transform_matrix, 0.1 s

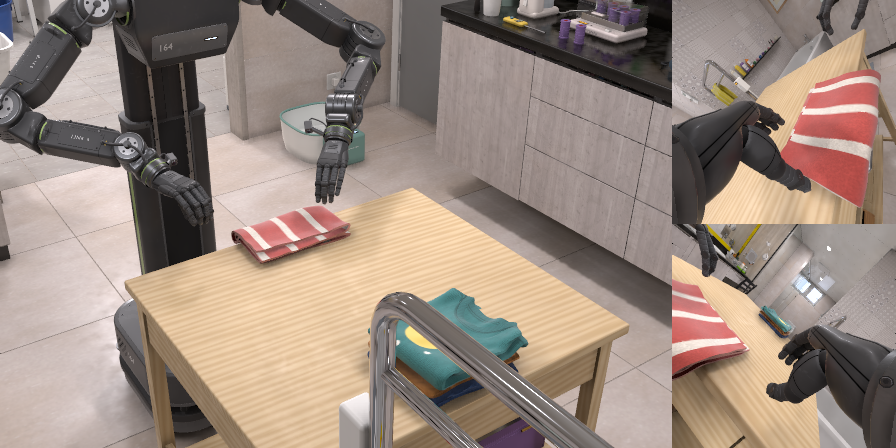R 537 -192 910, 47 17 -87, 82 29 50, 36, tips 12 15 104, 18 63 105, 3 64 105, -11 64 102, -24 65 92. L 568 91 896, 18 -19 -96, -68 68 -26, 79, tips 12 7 104, 18 -85 105, 3 -86 105, -11 -86 102, -23 -85 87. Base. Camera 1963 -796 1776, -72 47 -50, 55 83 -1
right matrix: -0.338 0.818 0.466 0.537 0.941 0.293 0.169 -0.192 0.001 0.495 -0.869 0.910; gripper: 0.036; thumb: 0.012 0.015 0.104; index: 0.018 0.063 0.105; middle: 0.003 0.064 0.105; ring: -0.011 0.064 0.102; little: -0.024 0.065 0.092
left matrix: -0.708 -0.682 0.184 0.568 -0.706 0.682 -0.189 0.091 0.003 -0.263 -0.965 0.896; gripper: 0.079; thumb: 0.012 0.007 0.104; index: 0.018 -0.085 0.105; middle: 0.003 -0.086 0.105; ring: -0.011 -0.086 0.102; little: -0.023 -0.085 0.087
base: 0.000 0.000 0.000

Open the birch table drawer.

right matrix: -0.339 0.817 0.466 0.536 0.941 0.293 0.170 -0.193 0.002 0.496 -0.868 0.910; ring: -0.010 0.064 0.102; little: -0.024 0.064 0.092
left matrix: -0.707 -0.683 0.186 0.588 -0.708 0.681 -0.188 0.090 0.001 -0.265 -0.964 0.896
base: -0.013 0.000 0.000
